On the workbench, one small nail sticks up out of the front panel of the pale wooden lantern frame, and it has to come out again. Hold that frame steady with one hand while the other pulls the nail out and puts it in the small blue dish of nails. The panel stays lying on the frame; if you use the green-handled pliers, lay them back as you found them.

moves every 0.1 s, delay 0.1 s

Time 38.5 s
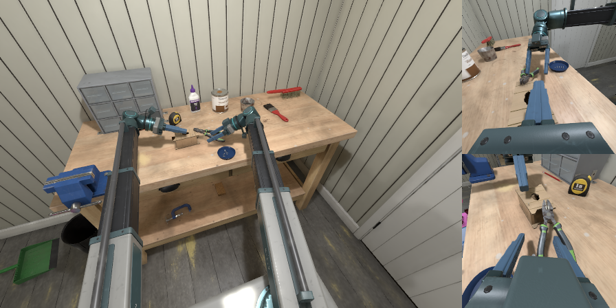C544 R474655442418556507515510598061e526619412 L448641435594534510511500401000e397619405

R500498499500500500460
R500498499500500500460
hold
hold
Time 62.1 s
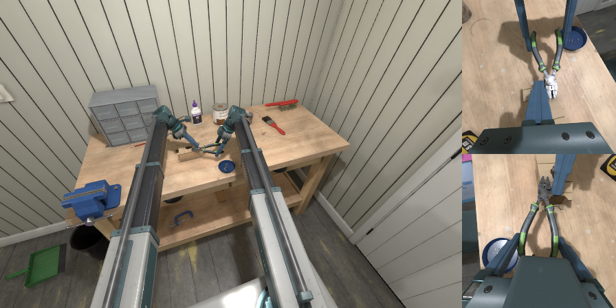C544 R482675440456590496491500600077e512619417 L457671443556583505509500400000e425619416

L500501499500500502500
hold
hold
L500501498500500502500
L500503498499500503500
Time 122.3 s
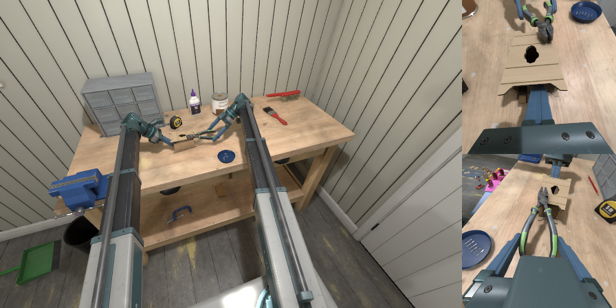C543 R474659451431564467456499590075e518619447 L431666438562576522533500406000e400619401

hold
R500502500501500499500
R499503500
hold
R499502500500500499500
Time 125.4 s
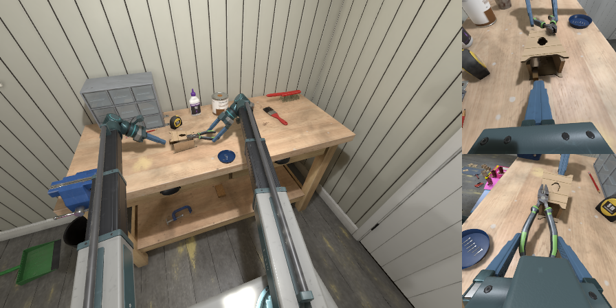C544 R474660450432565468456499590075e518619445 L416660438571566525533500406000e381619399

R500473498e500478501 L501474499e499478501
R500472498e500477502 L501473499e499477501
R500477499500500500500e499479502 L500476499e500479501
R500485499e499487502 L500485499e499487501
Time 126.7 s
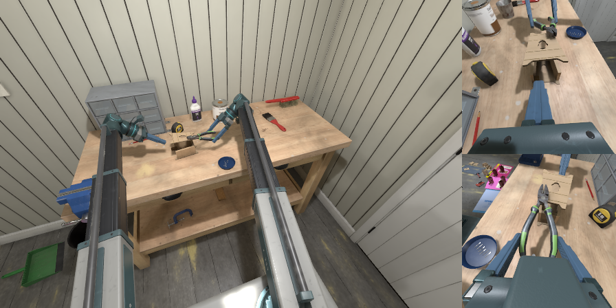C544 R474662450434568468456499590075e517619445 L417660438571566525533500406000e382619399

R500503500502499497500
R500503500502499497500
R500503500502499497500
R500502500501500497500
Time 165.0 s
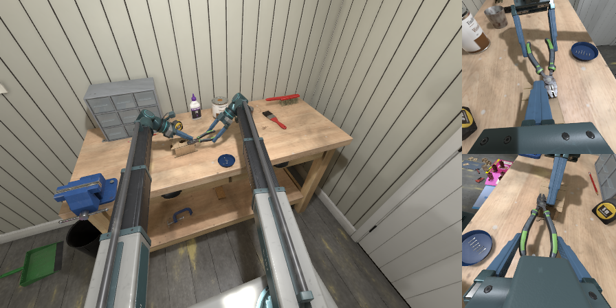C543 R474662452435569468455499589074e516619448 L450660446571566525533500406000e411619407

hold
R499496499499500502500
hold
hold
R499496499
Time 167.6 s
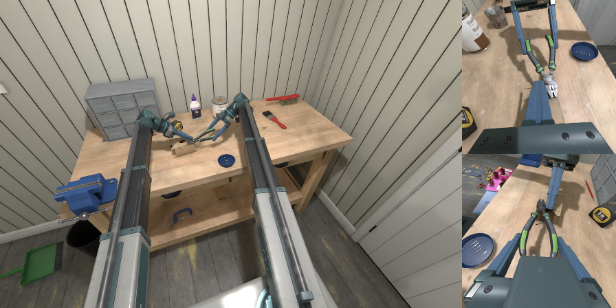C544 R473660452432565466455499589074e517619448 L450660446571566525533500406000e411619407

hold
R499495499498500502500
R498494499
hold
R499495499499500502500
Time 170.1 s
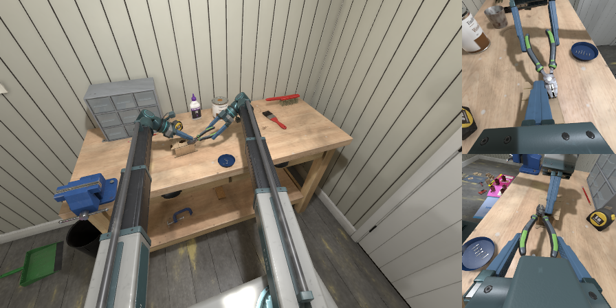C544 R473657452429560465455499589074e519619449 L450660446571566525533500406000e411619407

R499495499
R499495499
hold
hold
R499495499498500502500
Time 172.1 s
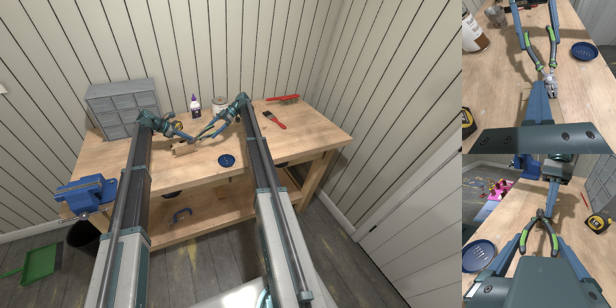C544 R473655452426557464455498589074e520619449 L450660446571566525533500406000e411619407

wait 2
R499498500500500500500
R500499500
R500501500500500499500
R501504501501500498500
R501506501501500496500
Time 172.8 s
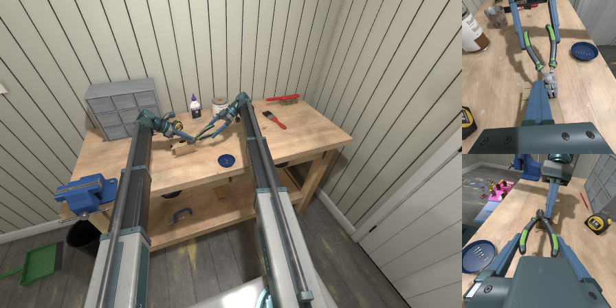C543 R473654452426557463455499589074e520619450 L450660446571566525533500406000e411619407

R502508501502500495500
R502509501502500495500
R502509501502501495500
R501508501502501496500
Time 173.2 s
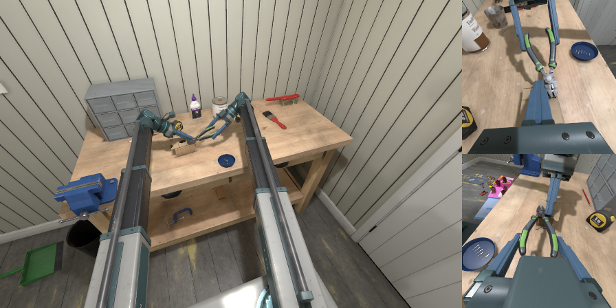C543 R473656452429560464455499589074e519619450 L450660446571566525533500406000e411619407

R501506501502500497500
hold
hold
hold
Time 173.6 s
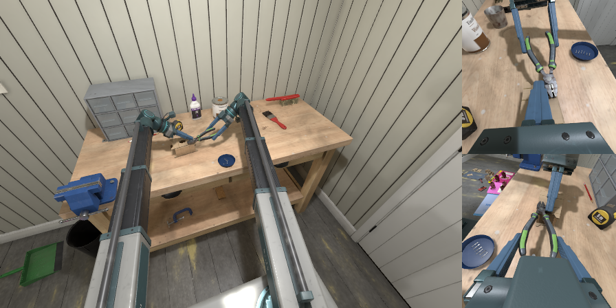C543 R474658452431563465455499589074e518619449 L450660446571566525533500406000e411619407

R500503501
R500503501501500498500
R500505501501501497500
R501506500502501496500
R501508501502501496500
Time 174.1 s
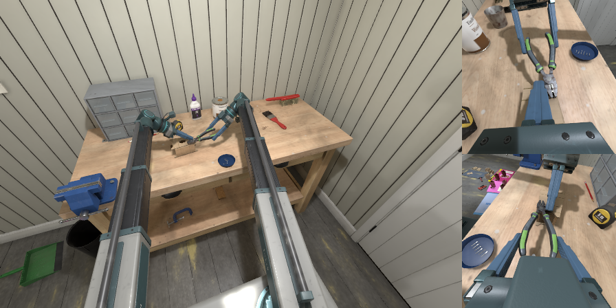C543 R474659452431564466454499589074e518619449 L450660446571566525533500406000e411619407

R501508501502500495500
R500508501502500495500
R501508501502501495500
R501507501502501496500
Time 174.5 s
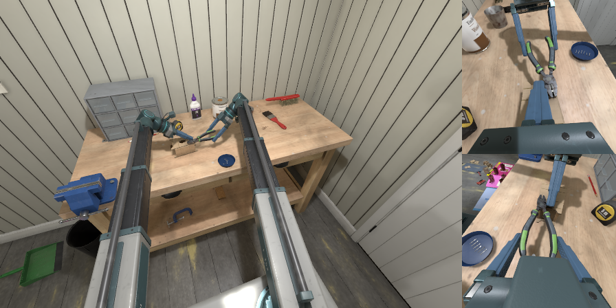C543 R474662452435568467454499589074e516619448 L450660446571566525533500406000e411619407

R500506501502500497500
hold
hold
R500502500500501499500
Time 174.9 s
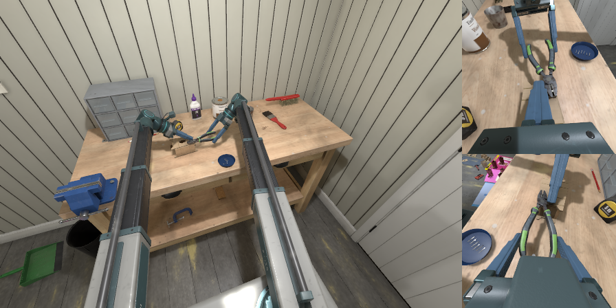C543 R474663452437571469454499589074e515619447 L450660446571566525533500406000e411619407

hold
hold
R500501501 L500500500500500500500
L499497499501500498500
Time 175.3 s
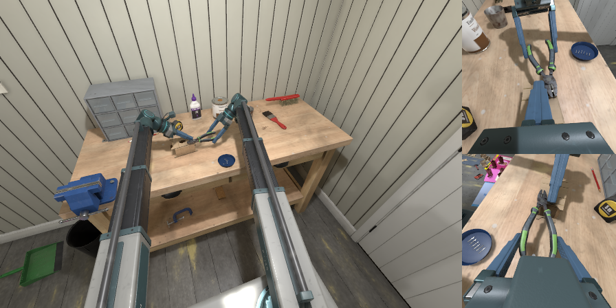C543 R474664452437571469455499589074e515619447 L450660446571566525533500406000e411619407

L496492498502500496500
L492488496502500495500
L486490493501500496500
L480494491
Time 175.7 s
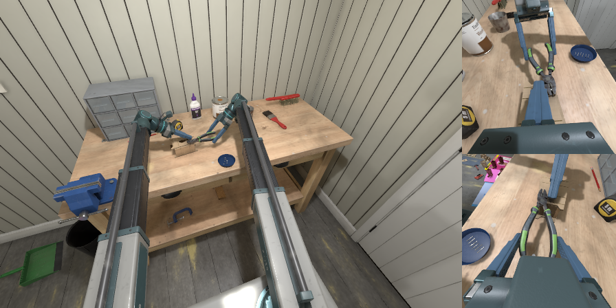C544 R474664452437571469455499589074e515619446 L449658445574562526533500406000e408619405

L477496491
L477498490
L477499490500500501500
L478500491
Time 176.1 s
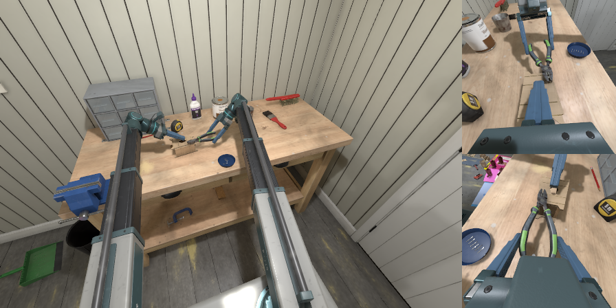C544 R474664452437571469455499589074e515619446 L440657442575560526533500406000e400619401

L482502493499500502500
L488504495499500503500
L495502497
L498499499500500501500
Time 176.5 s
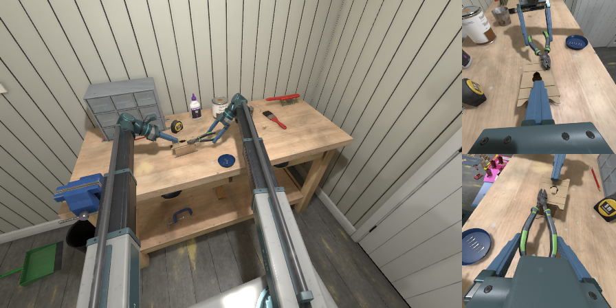C544 R474664452437571469455499589074e515619446 L432659439573563525533500406000e395619399

L500498499
hold
L501499499
L500502499499500503500
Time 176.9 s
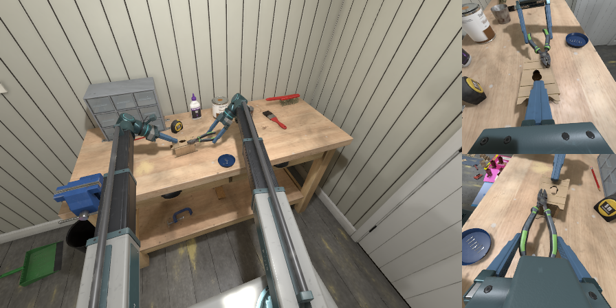C544 R474664452437571469455499589074e515619446 L432659439573564525533500406000e394619399

L500506499498500505500
L500504499
hold
L499503501
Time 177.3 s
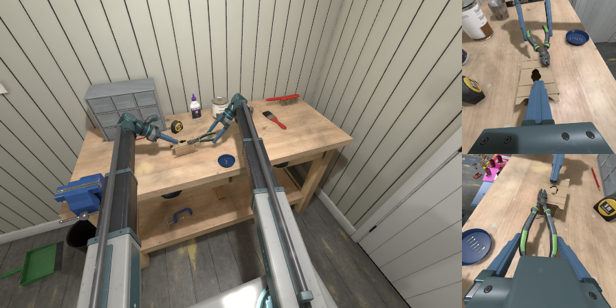C543 R474664453437572470456499590074e515619447 L432660439571566525533500406000e395619401

hold
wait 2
L500504500
L500505500499500503500
hold
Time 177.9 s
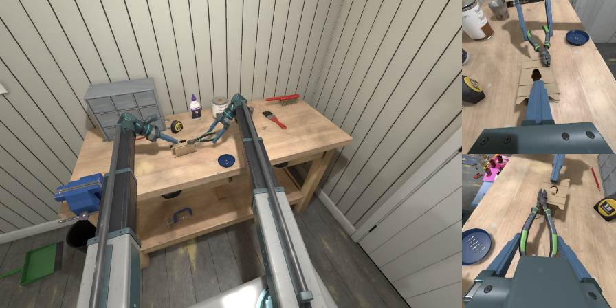C543 R474664453437572470455499589074e515619447 L432660439571566525533500406000e395619401

hold
hold
R500502499500499499500
R500503500501499498500
hold
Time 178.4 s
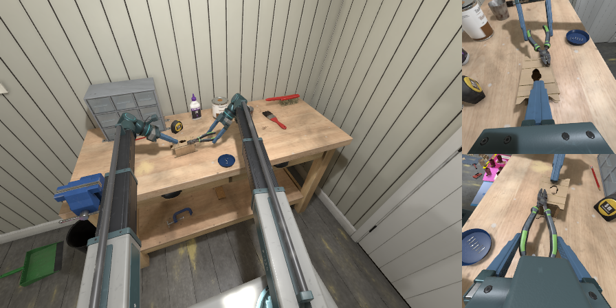C543 R474664453438572470456499590074e514619447 L432660440571566525533500406000e395619401

hold
hold
R500503499501499498500
R500505499501499497500
hold
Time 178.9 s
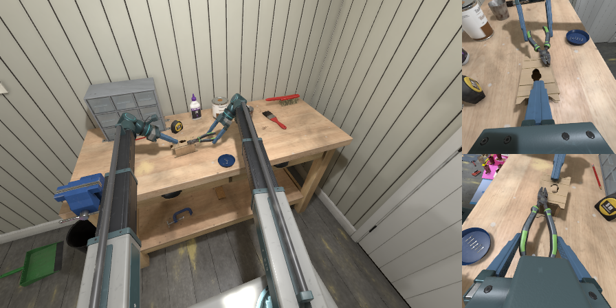C543 R474665453439574471455498590074e514619446 L432660440571566525533500406000e395619401

hold
R500502500
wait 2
R500503500500500498500
R500504500500500497500
hold
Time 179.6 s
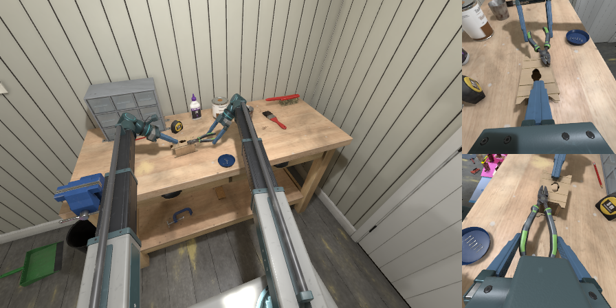C543 R474665453439574472455498590074e513619446 L432660440571566525533500406000e395619401

hold
hold
R499504500499499497500
hold
R499504500499499497500
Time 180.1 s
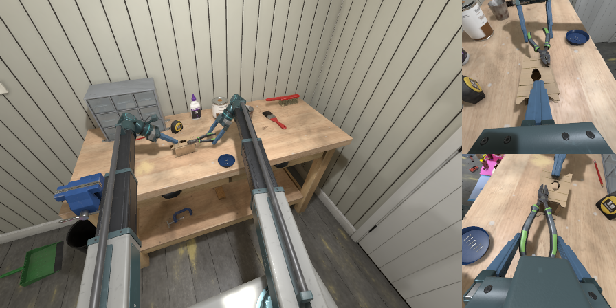C543 R474666453440575472455498589074e513619446 L432660440571566525533500406000e395619401

hold
hold
hold
R500504499499500497500
hold
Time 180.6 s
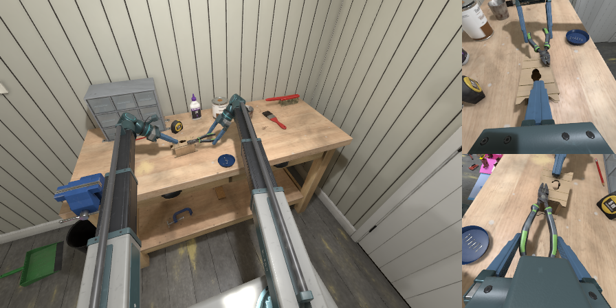C543 R474666453441576473455497589074e512619446 L432660440571566525533500406000e395619401

R499504500
R499503500499499497500
hold
hold
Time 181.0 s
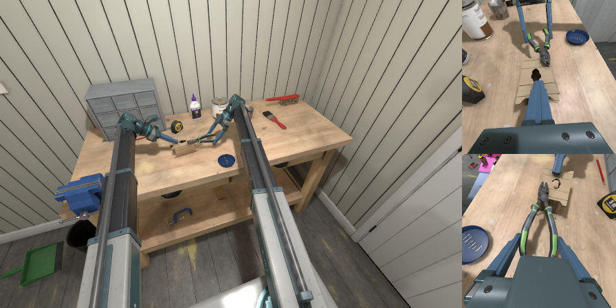C543 R474667453442577473455497589074e512619445 L432660440571566525533500406000e395619401

R499504500
R499504500499500497500
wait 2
R499503500499499497500
hold
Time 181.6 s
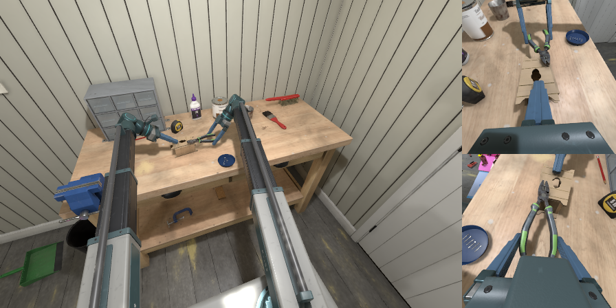C543 R474667453442577474455497589074e512619445 L432660440571566525533500406000e395619401

hold
R499503500499500497500
R499504499
hold
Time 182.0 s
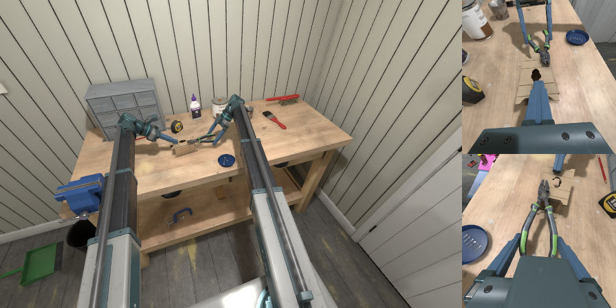C543 R474667453443578474455497589074e511619445 L432660440571566525533500406000e395619401

R499503500499499497500
hold
hold
hold
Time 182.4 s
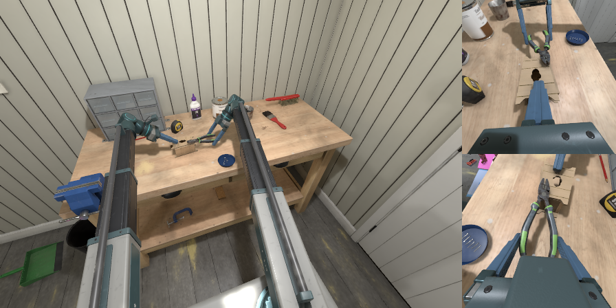C543 R474668453443578474455497589074e511619445 L432660440571566525533500406000e395619401

R499503500499500497500
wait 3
R499503500499500497500
R499504499499500496500
hold
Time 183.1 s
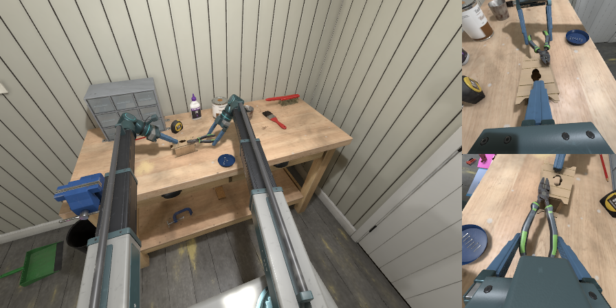C543 R474668453444579474455497589074e511619444 L432660440571566525533500406000e395619401

R499503500499499497500
hold
hold
R499503499
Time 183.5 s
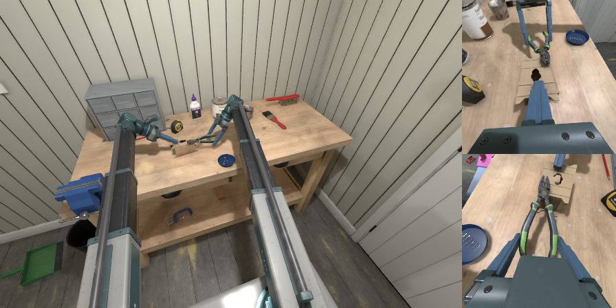C543 R473668453445580475455497589074e510619444 L432660440571566525533500406000e395619401

R499503499499500497500
R499503499
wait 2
R499503500499499497500
R499504500500499496500
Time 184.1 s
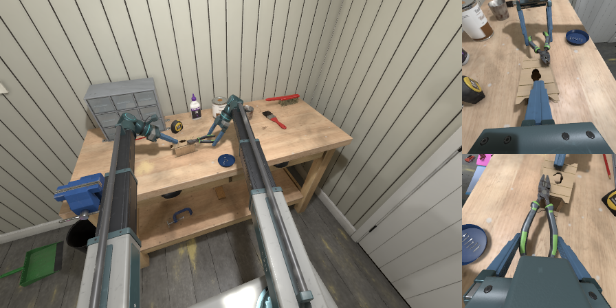C543 R473669453445580475456498590074e510619444 L432660440571566525533500406000e395619401

hold
hold
hold
R499503499
hold
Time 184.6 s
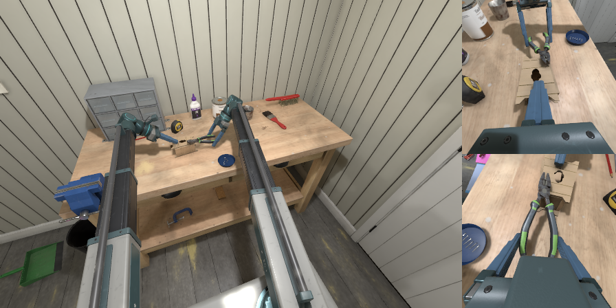C543 R473669453447581476455498589074e509619444 L432660440571566525533500406000e395619401

hold
hold
R499503500499499497500
hold
R499503500
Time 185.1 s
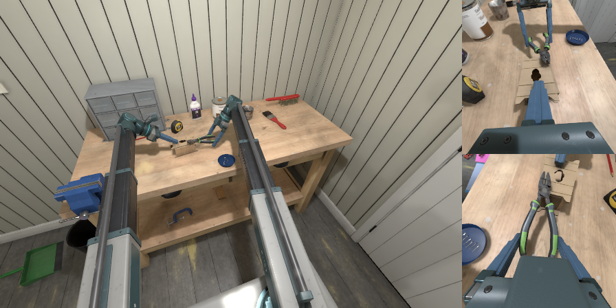C543 R473670453447582476455498590074e509619444 L432660440571566525533500406000e395619401

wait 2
R499502499
hold
R498503499500500497500
R498504499
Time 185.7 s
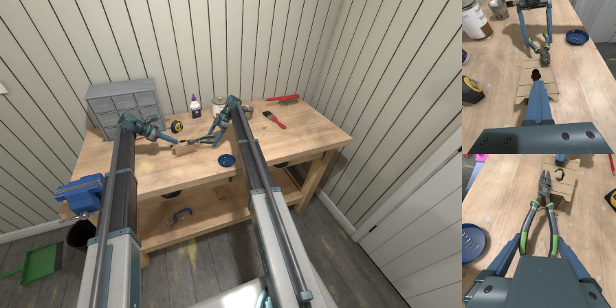C543 R473670453448582476455498589074e508619443 L432660440571566525533500406000e395619401

R498503499500499497500
hold
hold
hold
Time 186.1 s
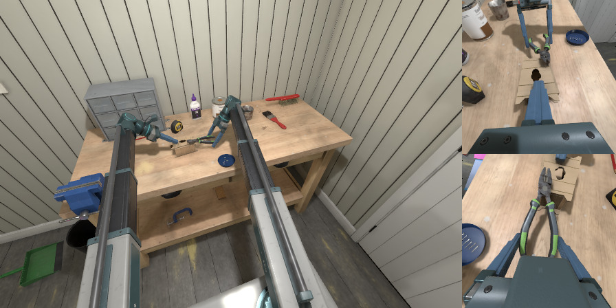C543 R473671452450583477455498589073e507619443 L432660440571566525533500406000e395619401

hold
R499500501500500499500
R499501501501500498500
hold
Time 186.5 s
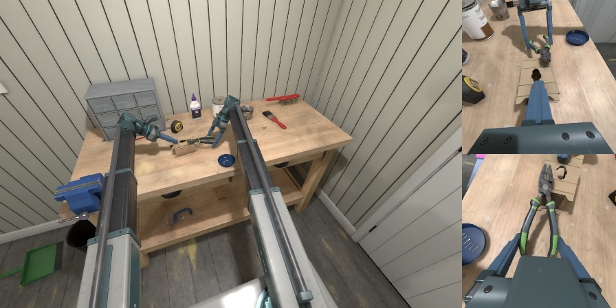C543 R473671452451584476455499589073e506619443 L432660440571566525533500406000e395619401

hold
hold
R500499500500500500500
R499498500499500501500
R499497500499500502500
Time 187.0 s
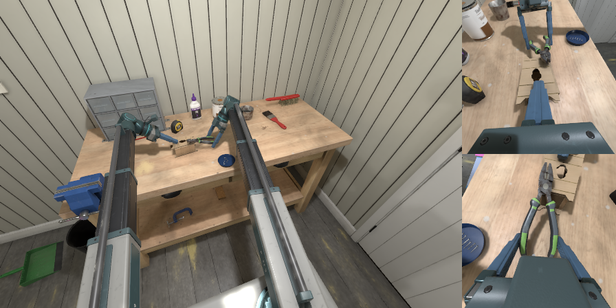C543 R473671452451584476455499589072e506619442 L432660440571566525533500406000e395619401

R499495500499500503500
R498494499498500503500
R497494499498500504500
R497493499498500504500
